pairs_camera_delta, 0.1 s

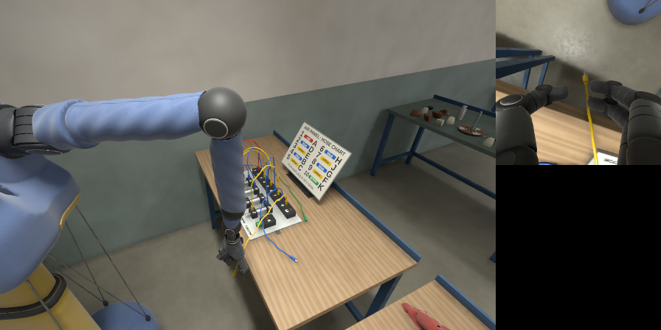R -56 452 1103, 3 83 56, -68 -40 62, 31, tips 0 -27 159, 15 26 160, -15 26 160. Base. Camera 1847, -2 -82 -57

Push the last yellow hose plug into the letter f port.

position x=-1 y=-8 z=-4 grip=+1 thumb thumb_x=+0 thumb_y=-1 thumb_z=+0 index index_x=+0 index_y=+0 index_z=+0 middle middle_x=+0 middle_y=+0 middle_z=+0 | base forward=+0 left=+0 turn_left=+0.0
